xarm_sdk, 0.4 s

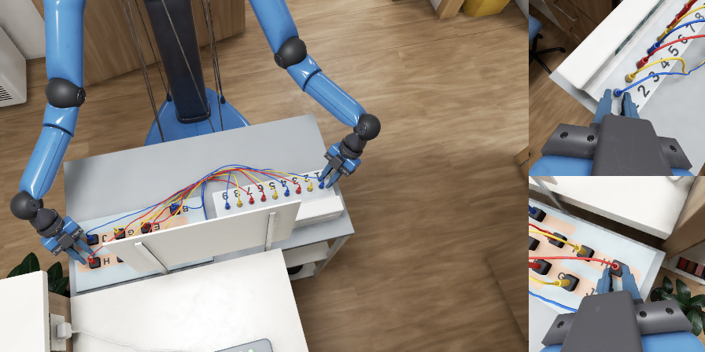R 702 -374 62, 50 35 -79, 58 -82 0, 21. L 638 372 82, 27 -47 -84, -86 -50 0, 21. Base. Camera 1074 27 1248, -39 12 -91, 24 97 3
right.set_servo_cartesian([702.3, -374.1, 61.7, 179.7, -37.9, 35.3])
right.set_gripper_position(186)
left.set_servo_cartesian([637.9, 371.5, 82.3, -180.0, -33.1, -59.8])
left.set_gripper_position(190)
base.move(0.0, 0.0, 0.0)

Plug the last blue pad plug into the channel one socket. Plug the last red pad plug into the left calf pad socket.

right.set_servo_cartesian([662.5, -400.9, 122.7, 179.6, -37.8, 35.3])
right.set_gripper_position(449)
left.set_servo_cartesian([616.7, 407.8, 147.7, -180.0, -33.1, -59.8])
left.set_gripper_position(452)
base.move(-0.1, 0.1, 0.0)
